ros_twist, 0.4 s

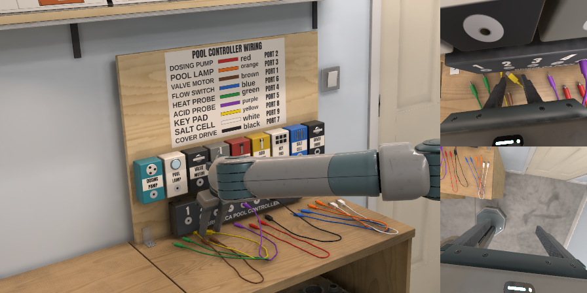R 424 -378 560, 0 0 -100, 0 -100 0, 128. L 805 373 17, 42 2 -91, 5 -100 0, 44. Base. Camera -643 1184 783, 82 -49 -29, -53 -85 -5

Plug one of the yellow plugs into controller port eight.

right_twist: {linear: {x: 0.000, y: 0.000, z: 0.000}, angular: {x: 0.00, y: 0.00, z: 0.00}}
right_gripper: {position: 0.128}
left_twist: {linear: {x: 0.012, y: 0.000, z: -0.001}, angular: {x: 0.00, y: 0.00, z: -0.10}}
left_gripper: {position: 0.044}
cmd_vel: {linear: {x: 0.000, y: 0.000}, angular: {z: 0.000}}
